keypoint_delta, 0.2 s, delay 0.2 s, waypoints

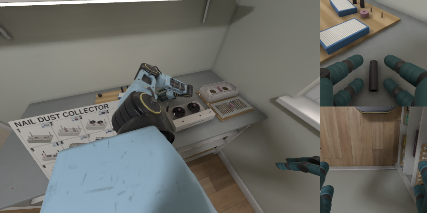R 348 303 8, 0 100 0, -30 0 95, 112, tips 19 -66 131, 19 66 131, -19 66 131, -19 -66 131. L -6 550 596, -80 47 36, 41 0 91, 26, tips 18 21 131, 19 -21 131, -19 -22 131, -19 22 132. Base. Head 72 49. Camera 578, 0 75 66, 100 0 0

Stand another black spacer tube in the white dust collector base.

R500500500501500500501500500 L500500500496501491504501509t500496500i500505500m500505500r500495500 B500500500
